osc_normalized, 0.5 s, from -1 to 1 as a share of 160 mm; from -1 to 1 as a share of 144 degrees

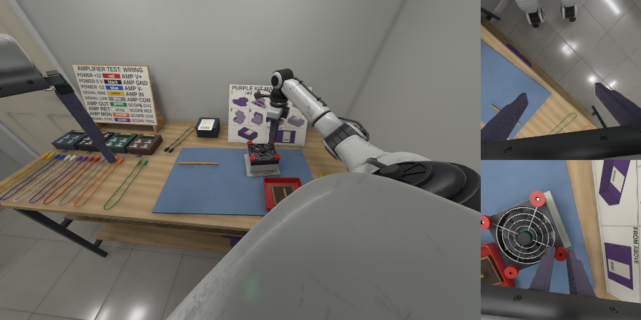R 436 -601 113, 0 -1 -100, 31 -95 1, 23. L 441 14 363, 0 0 -100, 0 100 0, 128. Base. Head -47 43. Camera 128 -61 547, 50 -53 -68, -73 -69 0

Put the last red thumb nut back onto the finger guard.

[0.001, -0.004, 0.015, 0.003, 0.001, 0.345, 1.00, 0.000, 0.000, 0.000, 0.000, 0.000, 0.000, -1.00, 0.000, 0.000, 0.000, 0.000, 0.000]
